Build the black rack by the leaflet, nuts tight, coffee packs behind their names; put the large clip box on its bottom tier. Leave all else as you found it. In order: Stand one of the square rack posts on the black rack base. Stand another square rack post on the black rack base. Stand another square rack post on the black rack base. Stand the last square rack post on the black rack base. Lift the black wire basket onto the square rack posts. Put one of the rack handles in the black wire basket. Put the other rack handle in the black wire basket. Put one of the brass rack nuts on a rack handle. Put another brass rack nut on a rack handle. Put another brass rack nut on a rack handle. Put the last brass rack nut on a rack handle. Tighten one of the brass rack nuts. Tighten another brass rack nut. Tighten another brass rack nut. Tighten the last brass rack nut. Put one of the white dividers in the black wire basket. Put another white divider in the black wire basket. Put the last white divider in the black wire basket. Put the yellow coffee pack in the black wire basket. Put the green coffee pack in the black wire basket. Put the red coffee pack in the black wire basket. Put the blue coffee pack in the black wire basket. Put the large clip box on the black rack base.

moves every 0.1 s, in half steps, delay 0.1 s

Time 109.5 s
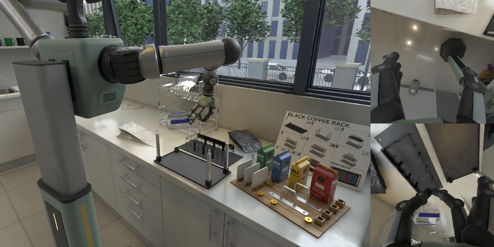C519 R521604555487598517411496455000t500491645i523592637m500505646r477591638e537512471 L342528598500600500582500443126t500576645i523426647m500426647r477426647e301454532

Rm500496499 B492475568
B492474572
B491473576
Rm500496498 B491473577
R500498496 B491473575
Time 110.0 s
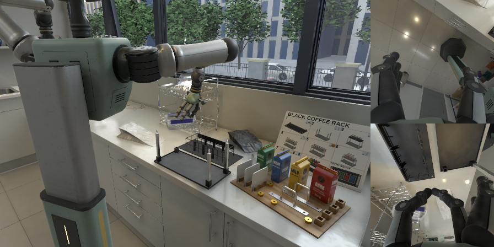C519 R503604574483598513426496433000t500491645i523591638m500505647r477590638e540512498 L319528568500600500594500467126t500576645i523426647m500426647r477426647e297454495

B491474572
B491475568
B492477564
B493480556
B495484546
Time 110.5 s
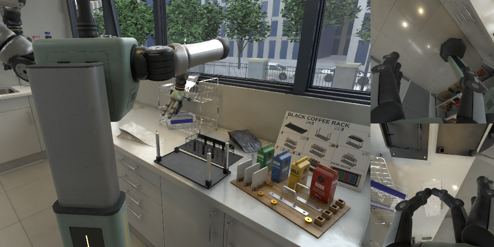C519 R480604587480598508447496416000t500491645i523591638m500505646r477590638e536512524 L305528533500600500600500493126t500576645i523426647m500426647r477426647e303454456

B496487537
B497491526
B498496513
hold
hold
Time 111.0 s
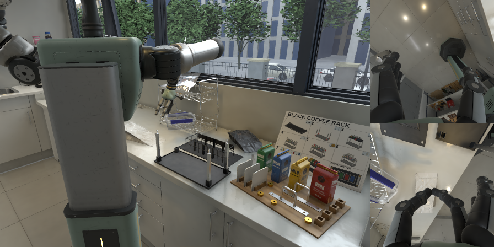C519 R469604592479598505457496410000t500491645i523591638m500505646r477590638e531512536 L301527517500600500600500506126t500576645i523426647m500426647r477426647e309454440

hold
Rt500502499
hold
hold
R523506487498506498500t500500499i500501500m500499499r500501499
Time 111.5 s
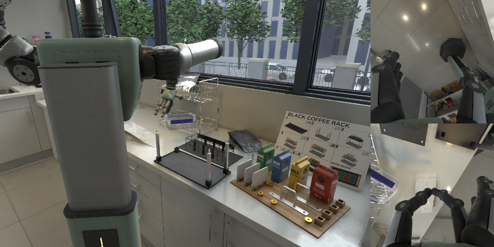C519 R468604592480598505457496410000t500490645i523591638m500505646r477590638e531512536 L301528517500600500600500506126t500576645i523426647m500426647r477426647e309454440

R548512477494514497500t500493500i500505496m500508500r500506496
R571520468492520497500t500485500i500509493m500517501r500510493
R588526460489526495500t500484501i500510492m500519501r500510493
R598528455489528493500t500487500r500507494
R598526455489528493500t500493500
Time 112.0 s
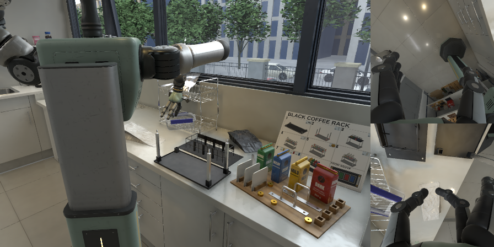C519 R483609586483599502444492417020t500480645i523599632m500517647r477599632e539514530 L301528516500600500600500506126t500576645i523426647m500426647r477426647e309454440

R598528455489528493500e536508460
R598528455489530493500t500499500r500504496e532504460
R596526457489530493500r500504496e532510460
R598528457487528493500t500501500m500499499r500504496e528512465
R596528455487528493500r500504496
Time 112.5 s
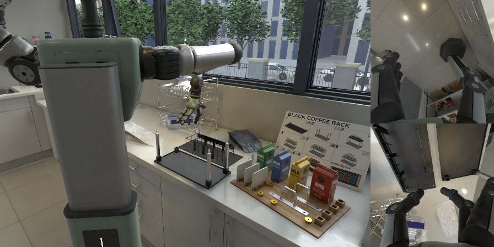C519 R510616574489599496423489437034t500474645i523603629m500525647r477599632e550517517 L301528516500600500600500506126t500576645i523426647m500426647r477426647e309454440

R598528455489528493500
R596528457489528493500r500504496
R596528455487528493500
R596528455487528493500
R596526457489528493500
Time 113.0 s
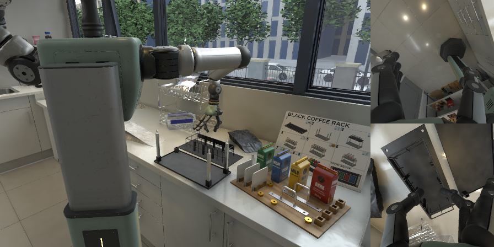C519 R534624564492599488410487459032t500474645i523603629m500524646r477599632e556520508 L301527516500600500600500506126t500576645i523426647m500426647r477426647e308454440

R596526457489528493500r500504496
R596528455489530493500
R596528455489530493500e499510506
R596526457489528493500r500504496
R596526457489528491500
